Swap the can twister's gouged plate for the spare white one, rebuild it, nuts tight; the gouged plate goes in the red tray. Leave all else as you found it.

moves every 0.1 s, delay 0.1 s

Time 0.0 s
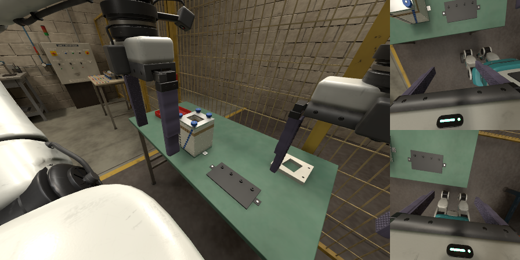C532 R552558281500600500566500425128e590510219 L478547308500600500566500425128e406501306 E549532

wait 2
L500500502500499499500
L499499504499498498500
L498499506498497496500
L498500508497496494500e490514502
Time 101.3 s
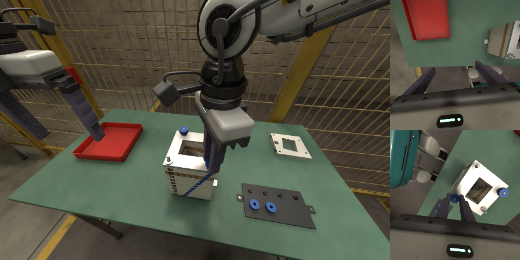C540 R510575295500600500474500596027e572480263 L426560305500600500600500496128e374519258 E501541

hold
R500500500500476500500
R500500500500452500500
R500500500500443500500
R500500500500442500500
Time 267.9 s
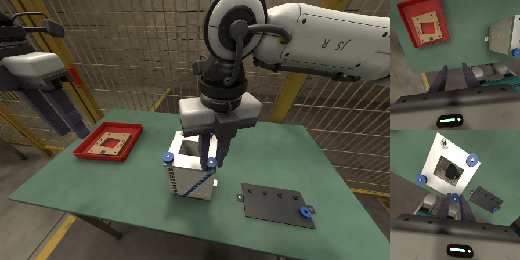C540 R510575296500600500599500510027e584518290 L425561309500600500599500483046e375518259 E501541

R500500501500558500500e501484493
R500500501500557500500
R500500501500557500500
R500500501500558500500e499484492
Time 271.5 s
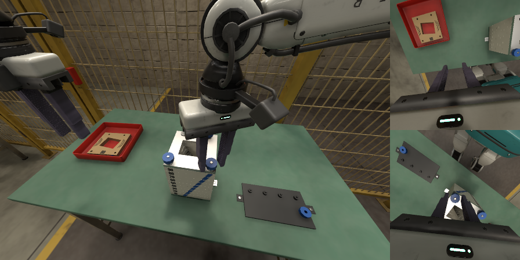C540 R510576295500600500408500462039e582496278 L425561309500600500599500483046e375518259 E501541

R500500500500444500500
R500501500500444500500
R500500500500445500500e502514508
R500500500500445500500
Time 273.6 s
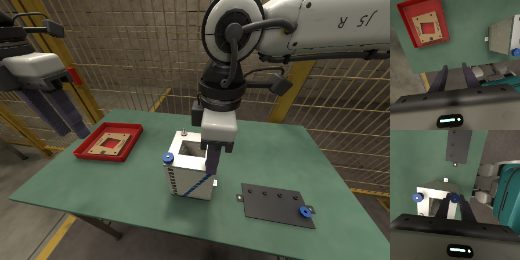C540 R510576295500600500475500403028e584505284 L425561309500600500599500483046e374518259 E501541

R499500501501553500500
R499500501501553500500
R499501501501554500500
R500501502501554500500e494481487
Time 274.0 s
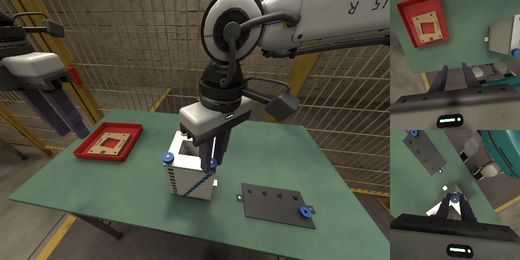C540 R510575295500600500413500451028e583498279 L425561309500600500599500483046e374518259 E501541

R500501502501554500500
R500501502501554500500
R500500502500554500500
R500500502500554500500e488481483
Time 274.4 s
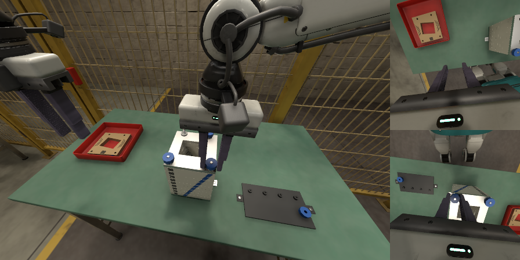C540 R510576295500600500404500529028e580491274 L425561309500600500599500483046e375518259 E501541

R500500502501554499500
R501501501501555499500
R501500501500551499500
R501500501500532500500
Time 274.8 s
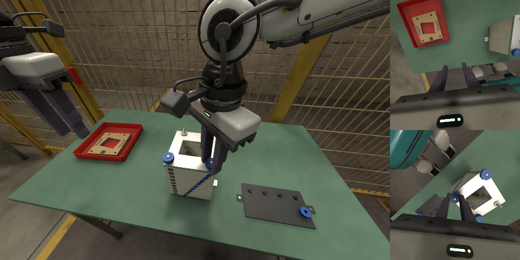C540 R510576295500600500455500589028e575483267 L425561309500600500599500483046e375518259 E501541

R501500501500512500500
hold
hold
R501500501500501499513
hold
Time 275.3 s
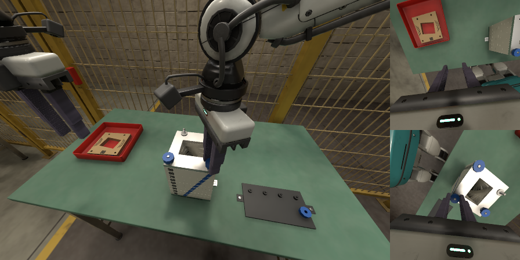C540 R510576295499600500472500596028e573481264 L425561309500600500599500483046e375518259 E501541

hold
hold
R500494500
R500484500
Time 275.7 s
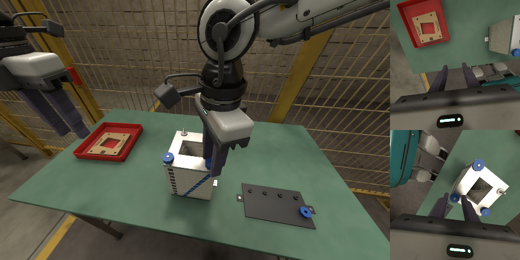C540 R510576296500600500473500596041e572481264 L425561309500600500599500483046e375518259 E501541

R503476499500493500500
R509475498500482500500
R522486496500472500500
R538505493500464500500
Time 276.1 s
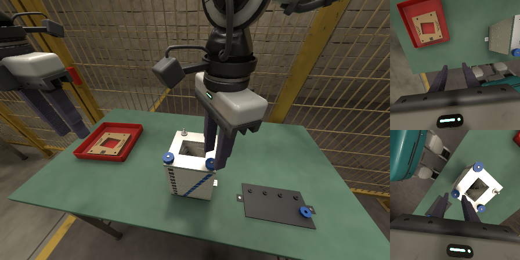C540 R512567295500600500461500592041e577480262 L425561309500600500599500483046e375518259 E501541

R549521492500458500500
R553531491500455500500
R552536491500453499500e552534495
R551537491500453499500e548537491
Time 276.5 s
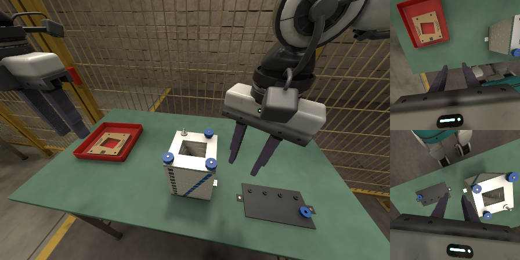C540 R531574292499600501416499554041e599490261 L425561309500600500599500483046e374518259 E501541

R551537491500453499500e547541485
R551538491500453499500e544544480
R550538491500453499500e543553475
R550538491500453499500e539557469
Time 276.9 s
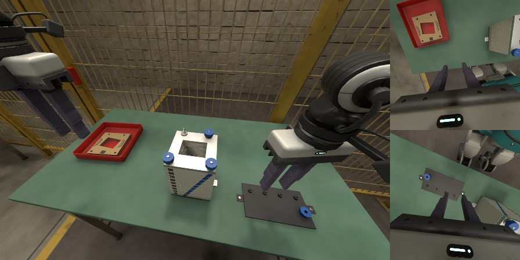C540 R553590288499600500401499485041e620509255 L425561309500600500599500483046e374518259 E501541

R551538491500453499500e533558461
R550537491500454499500e526553454
R544531492500460499500e516542458
R533523495500470498500
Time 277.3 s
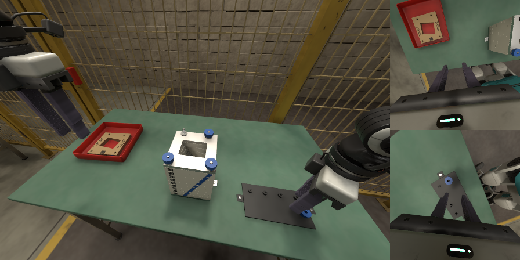C540 R575607284499600500434499425041e635534237 L425561309500600500599500483046e374518259 E501541

R520514498500482498500
R508505500500493499500
hold
hold
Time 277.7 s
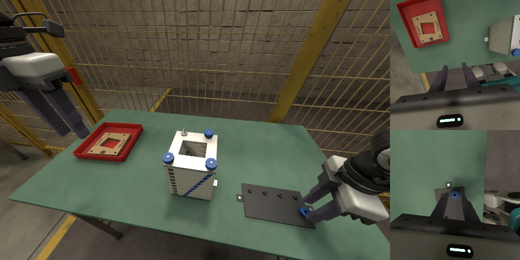C540 R584614282500600500460500408041e637541228 L425561309500600500599500483046e374518259 E501541

R500500500
hold
hold
R500507500
R500515500
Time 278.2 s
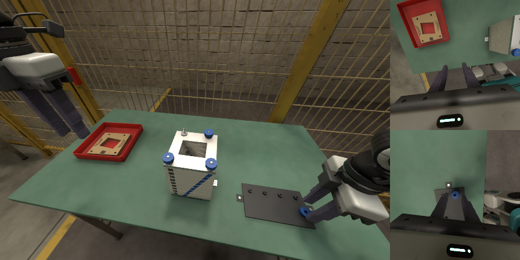C540 R584614282500600500460500409041e637541228 L425561309500600500599500483046e375518259 E501541

R500518500
R500516500
R499509500
hold
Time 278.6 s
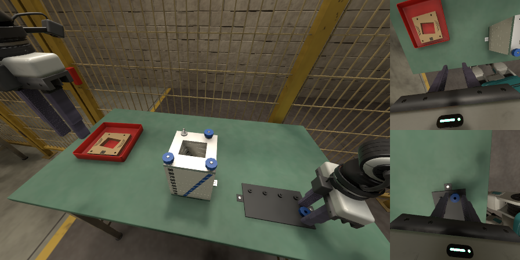C540 R584621282500600500460500409041e637542229 L425561309500600500599500483046e375518259 E501541

R500500500
R500500500500500500473
hold
hold
hold
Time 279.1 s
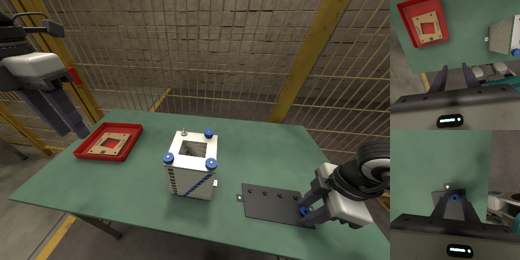C540 R584621282500600500460500409040e637542230 L425561309500600500599500483046e375518259 E501541

hold
hold
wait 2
R500489500501495500500
R497478502500488500500
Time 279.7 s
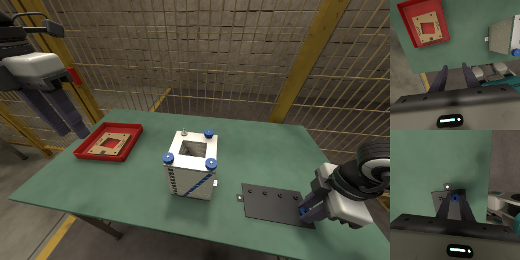C540 R584621282500600500460500408027e637542230 L425561309500600500599500483046e375518259 E501541

R485470509500478500500
R473465516500468500500
R463464522499463500500
R457466525499461500500
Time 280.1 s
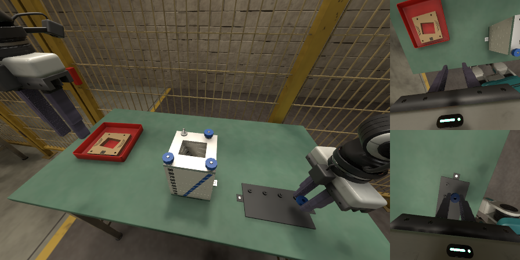C540 R576607287500600501498501400027e635537237 L425561309500600500599500483046e375518259 E501541

R455467526500461500500
R455467526500461501500
R456466526500461501500
R456466526500462501500e464477536
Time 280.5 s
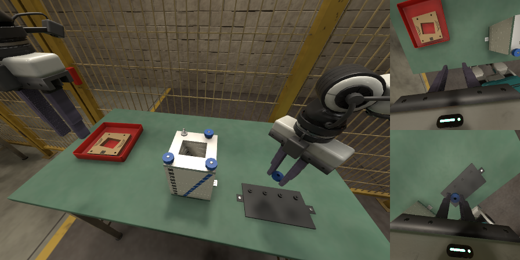C540 R557592298501600500554499416027e624523260 L425561309500600500599500483046e375518259 E501541

R456467525500462501500e462478532
R455467526501461501500
R456467526501461501500
R457469525500462500500
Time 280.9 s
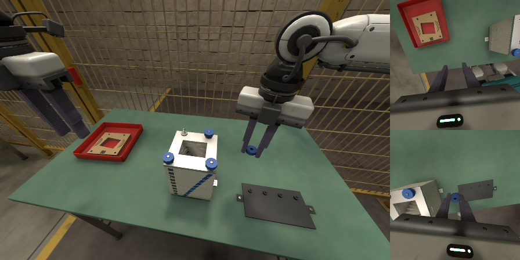C540 R537577310500600500592500460027e607514275 L425561309500600500599500483046e375518259 E501541

R462475522501467500500
R465483520501471500500
R459490520501469501500e458497516
R450494520501465501500e449499517
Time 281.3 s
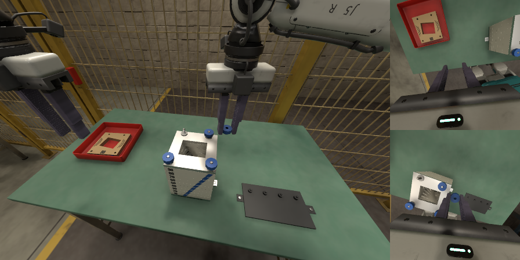C540 R520567319500600499600500509027e589511285 L425561309500600500599500483046e374518259 E501541

R444494517501463500500e444501514
R444496512501463500500
R456503508501467501500
R470509505501474501500
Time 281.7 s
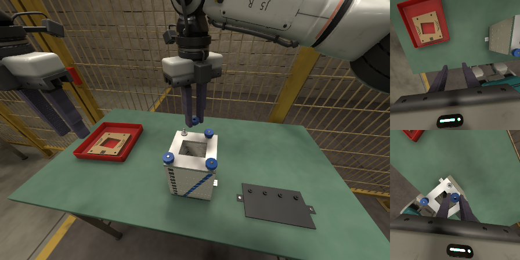C540 R497565325501600499580500559027e565512291 L425561309500600500599500483046e375518259 E501541

R486512503501484501500
R495511501501493500500
R500510501501498500500
R500509500
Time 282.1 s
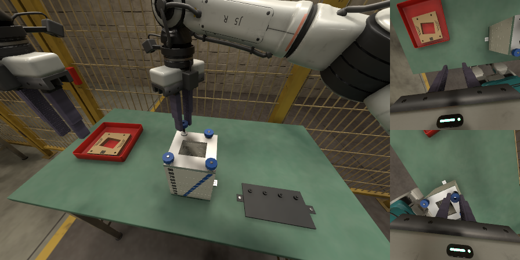C540 R491570327500600500567500575027e557515293 L425561309500600500599500483046e375518259 E501541

R501505500
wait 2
R500500500
R500501500
R500503500
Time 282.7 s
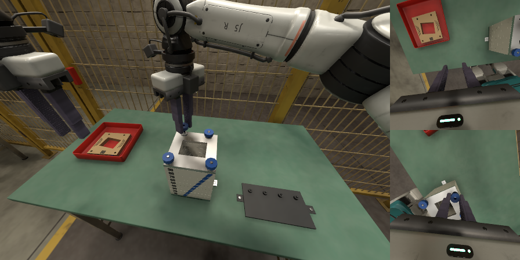C540 R491572327500600500567500575027e558516293 L425561309500600500599500483046e375518259 E501541

R500505500
R500506500
R500506500500504500500
R500504500500525500500
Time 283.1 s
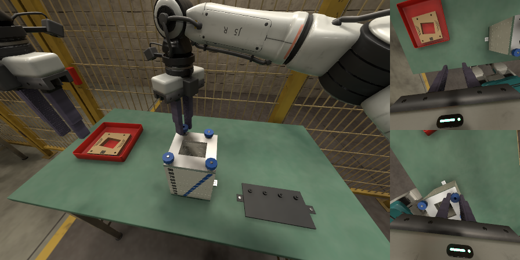C540 R491574327500600500567500575027e558517294 L425561309500600500599500483046e375518259 E501541

R500501500500547500500
R499501500500557500500e499491496
R499501500500558500500
R499501500500558501500
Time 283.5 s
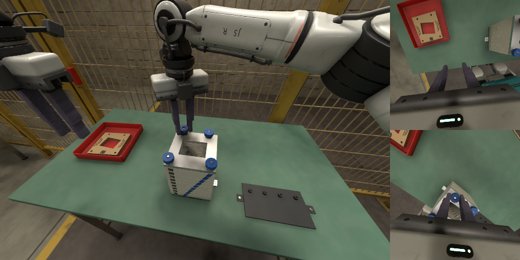C540 R491574327500600500597500525027e558515293 L425561309500600500599500483046e375518259 E501541

R499501500500559501500
R499501500500559500500e498491496
R499501501500559500500
R499501501500559501500
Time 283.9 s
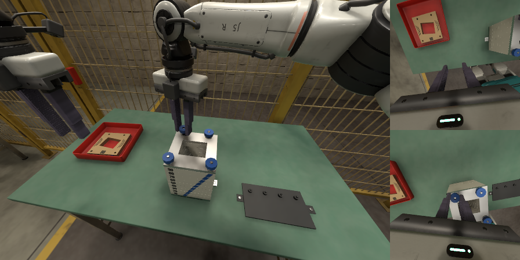C540 R491575327500600500581500441027e557512291 L425561309500600500599500483046e375518259 E501541

R500501501500558500500e498489494
R500500501500558500500
R500500501501559500500
R500500501500559500500
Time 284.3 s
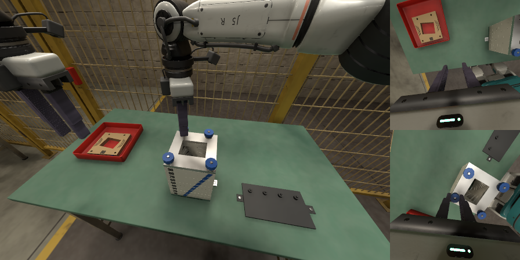C540 R491575327500600500506500400027e556507289 L425561309500600500599500483046e375518259 E501541

R500500501500559500500
R500500501501559500500e495487492
R500500501501559500500
R500500501501558500500
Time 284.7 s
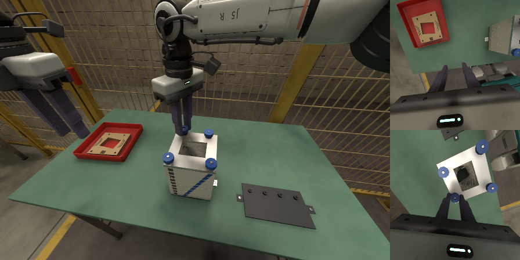C540 R491575327500600500426500433027e554503287 L425561309500600500599500483046e375518259 E501541

R501500501501558500500
R501500500500559500500e491487490
R501500500500559500500
R501500500500558499500
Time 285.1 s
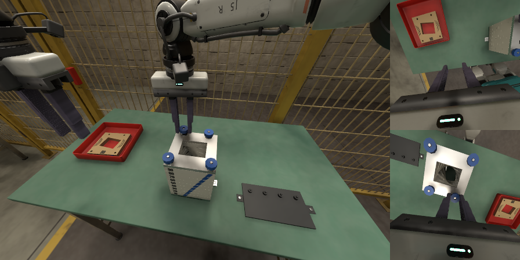C540 R491575327500600500401500514027e551498283 L425561309500600500599500483046e375518259 E501541

R501500500500558499500e493494494
R500500500500559500500
R500499500500559500500e498497497
R500499500500559500500
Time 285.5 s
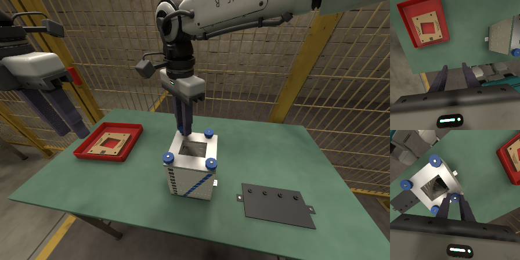C540 R491575327500600500448500586027e548494280 L425561309500600500599500483046e375518259 E501541

R500499499500555500513
R500499500500535500500
hold
hold
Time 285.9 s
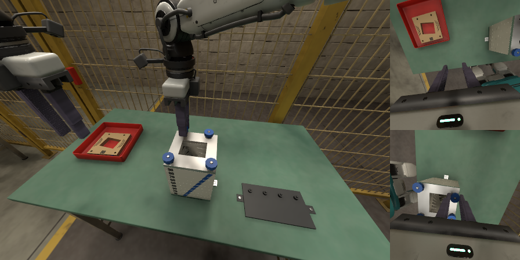C540 R491575327500600500520500598032e546492277 L425561309500600500599500483046e375518259 E501541

R500500499500496500500
R500501499500476500500
R500501500500454499500
R500500501500444499500
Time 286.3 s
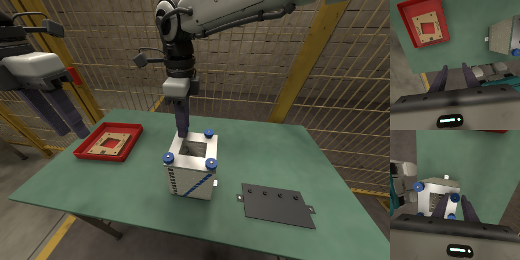C540 R491575327500600500506500600040e547493278 L425561309500600500599500483046e375518259 E501541

R500500501500442500500
R500500500500442500500
R500500499500443500500
R500500500500443500500
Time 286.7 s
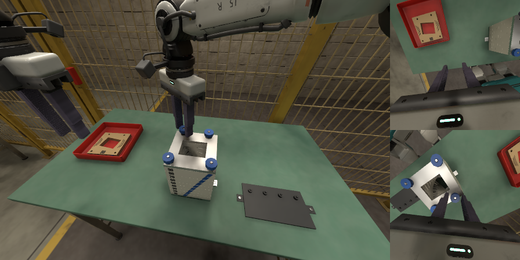C540 R491575327500600500428500570040e551498283 L425561309500600500599500483046e374518259 E501541

R500501500500442500500
R500501500500442500500
R500500500500443500500e504509506
R500500500500443500500
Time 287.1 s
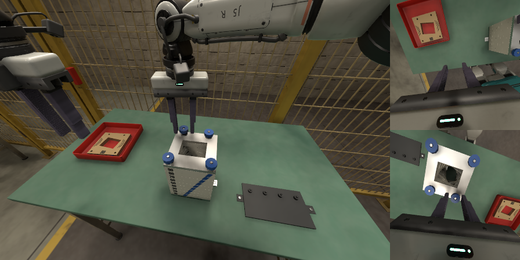C540 R491575327500600500400500490040e555503287 L425561309500600500599500483046e375518259 E501541

R500500500500443500500
R500500500500442500500
R500500500500442500500
R500500500500443500500e501508505
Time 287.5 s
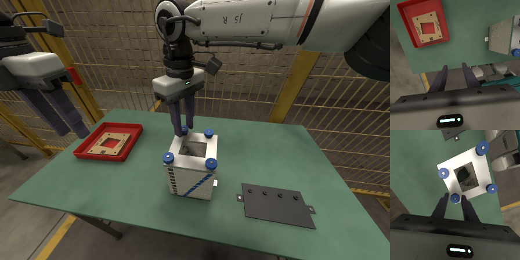C540 R491574327500600500443500418040e557507289 L425561309500600500599500483046e375518259 E501541

R499500500500443500500
R500500500500442500500
R500500500500442500500
R500501500500443499500
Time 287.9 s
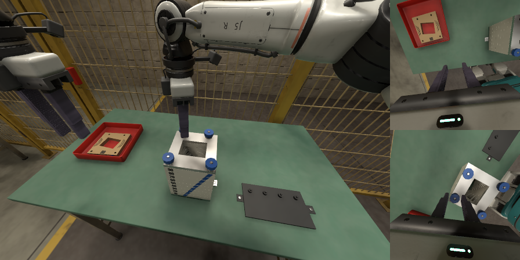C540 R491575327500600500526501404040e558512291 L425561309500600500599500483046e375518259 E501541

R500500500500443499500e499506502
R500500500500442500500
R500500500500442500500
R500501500500442500500
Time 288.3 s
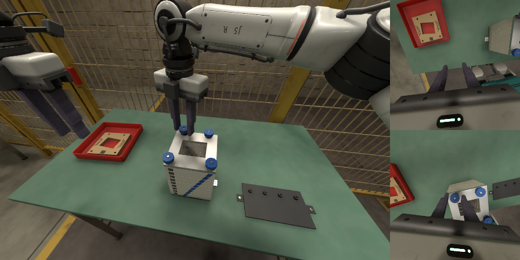C540 R491574327500600500591500458040e558515293 L425561309500600500599500483046e375518259 E501541

R499500500500443500500
R499500500500443499500
R500500500500446499475
R500500500500466500500e500500500
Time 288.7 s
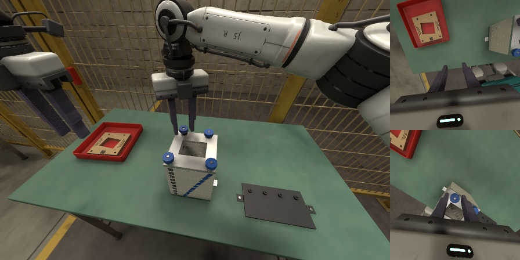C540 R491574327500600500591500542040e558519294 L425561309500600500599500483046e375518259 E501541

R501500500500488500500
R500500500
hold
hold
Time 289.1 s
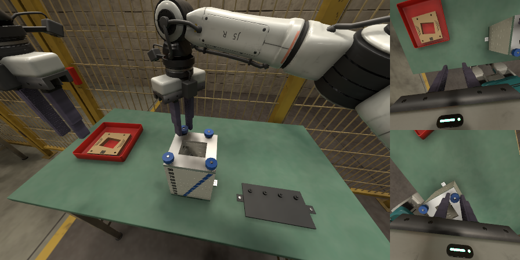C540 R491574327500600500574500567028e558519294 L425561309500600500599500483046e375518259 E501541

hold
hold
R500500501500524500500
R500500501500549500500
R500500501500557500500
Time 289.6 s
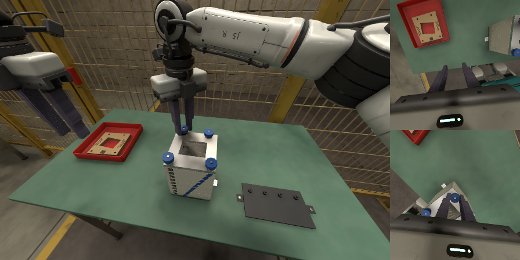C540 R491574327500600500588500547028e558518294 L425561309500600500599500483046e375518259 E501541

R500500501500558500500
R500500501500558500500
R500500501500558500500
R500500501500558500500e499489496
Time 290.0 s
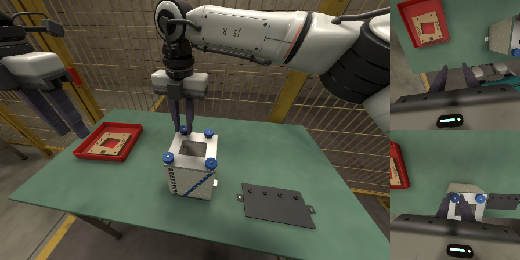C540 R491574327500600500593500463028e558516293 L425561309500600500599500483046e375518259 E501541

R500500501500558500500
R500500501500558499500
R500500500500558499500
R500500500500558500500
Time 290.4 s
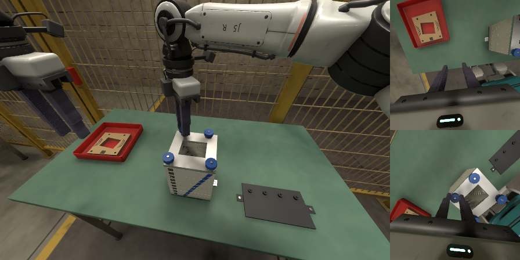C540 R491575327500600500532500405028e557512292 L425561309500600500599500483046e375518259 E501541

R500500500500558500500
R500500500500558500500e497488494
R500500500500557500500
R500500500500557499500
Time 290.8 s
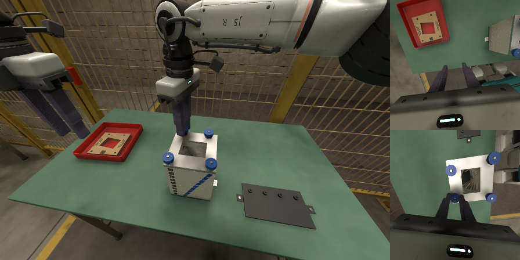C540 R491575327499600500447500415028e557508290 L425561309500600500599500483046e375518259 E501541

R500500500500558499500
R500500500500558500500
R500500500500558500500e495487492
R500500500500557500500
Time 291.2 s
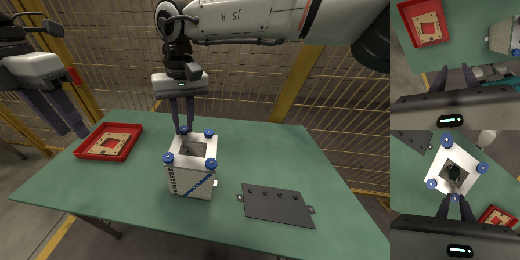C540 R491575327500600500401500485027e555504287 L425561309500600500599500483046e375518259 E501541

R500500500500557500500
R500500500500558500500
R500500500500558500500
R500500500500557499500
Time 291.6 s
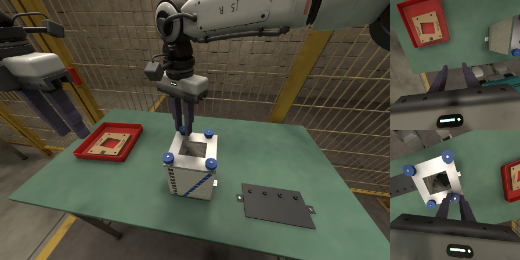C540 R491575327499600500425500566027e552499284 L425561309500600500599500483046e374518259 E501541

R500500500500557499500
R500500500500558500500e488488488
R500500500500554500512
R500500500500534499500
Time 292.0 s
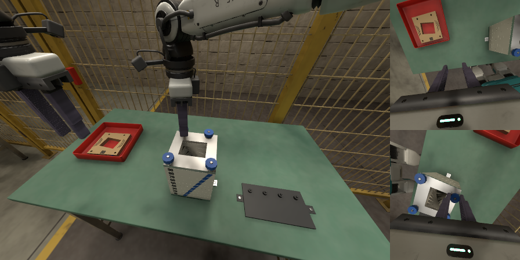C540 R491575327499600500501500600027e548494280 L425561309500600500599500483046e375518259 E501541

hold
hold
hold
R500500500500500500500
